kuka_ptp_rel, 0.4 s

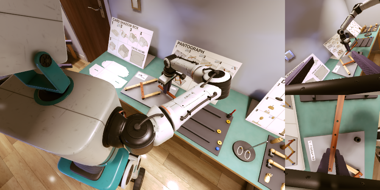R joints 90 41 -113 87 91 -67 -16, 502 -251 82, 0 -1 -100, -88 47 0, 17. L joints -20 43 47 131 -58 73 -62, 355 251 392, 49 -85 -19, -85 -42 -32, 128. Torso joints 393. Base. Camera -57 -305 835, 52 22 -82, 32 -95 -4

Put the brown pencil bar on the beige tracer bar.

R: PTP_REL {A1 -2.42, A2 -11.75, A3 3.41, A4 -13.00, A5 2.59, A6 -2.41, A7 24.05}
R: GRIP(0.0)
